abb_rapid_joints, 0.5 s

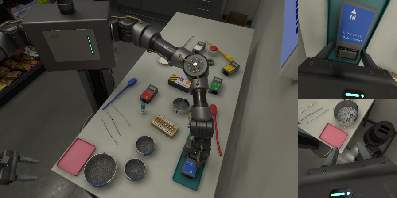R joints 87 30 -91 71 -66 29 -145, 605 -157 178, -10 58 -81, 98 18 1, 58. L joints 87 47 -122 62 -58 13 -101, 558 527 26, 0 0 -100, -51 -86 0, 84. Torso joints 766. Base. Camera 904 273 944, -63 6 -78, 10 100 0
T_ROB_R: MoveAbsJ [87.1,30.4,-91.2,71.2,-66.4,29.3,-144.9], vmax, fine, tool0;
T_ROB_R: g_MoveTo 57.9;
T_ROB_L: MoveAbsJ [87.0,47.4,-121.5,61.9,-58.3,13.3,-101.4], vmax, fine, tool0;
T_ROB_L: g_MoveTo 83.7;
Set_torso [765.9];
Set_base [0.0,0.0,0.0];

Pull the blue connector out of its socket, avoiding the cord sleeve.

T_ROB_R: MoveAbsJ [87.1,30.4,-91.2,71.1,-66.4,29.3,-144.9], vmax, fine, tool0;
T_ROB_L: MoveAbsJ [98.6,50.9,-120.5,69.1,-69.1,13.4,-101.1], vmax, fine, tool0;
Set_base [0.2,0.0,0.0];
